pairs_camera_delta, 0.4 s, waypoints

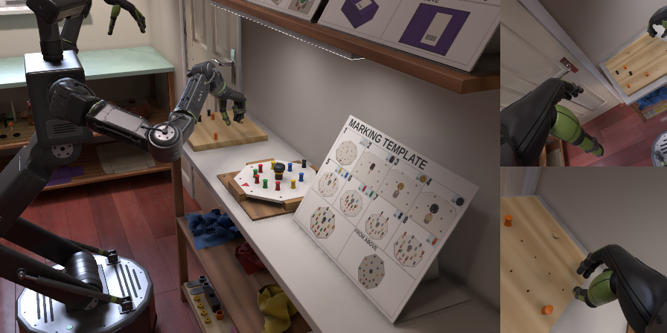R -60 -160 1753, 7 88 46, 75 -36 56, 22, tips 15 28 124, 24 65 125, 7 66 125, -10 40 66, -21 39 59. L -446 -491 1853, 0 91 42, -92 16 -35, 96, tips 15 12 123, 21 -106 124, 4 -106 125, -13 -107 122, -28 -104 102. Base. Camera 685, 0 -91 -42

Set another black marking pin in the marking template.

R: position x=-98 y=-44 z=+109 rotation rx=-0.2 ry=-11.9 rz=-5.2 grip=+1 thumb thumb_x=+0 thumb_y=+0 thumb_z=-1 index index_x=+0 index_y=+0 index_z=+0 middle middle_x=+0 middle_y=-1 middle_z=+0 ring ring_x=+0 ring_y=+0 ring_z=+0 little little_x=+0 little_y=+0 little_z=+0 | L: position x=+0 y=+0 z=+1 | base forward=+0 left=+0 turn_left=+0.0
